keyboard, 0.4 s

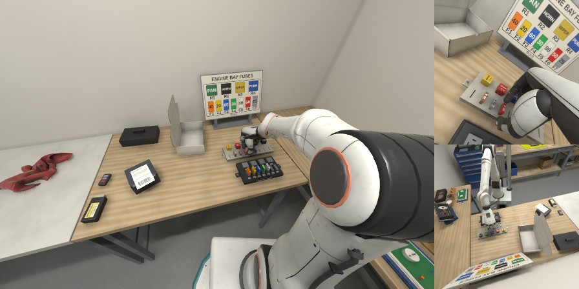R 162 587 565, 0 100 -1, -21 1 98, 22, tips 21 36 177, 22 97 178, 9 62 105, -14 57 94, -31 55 84. Base. Camera 641, 0 69 72, 100 0 0

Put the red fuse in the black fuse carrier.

> f8 x1
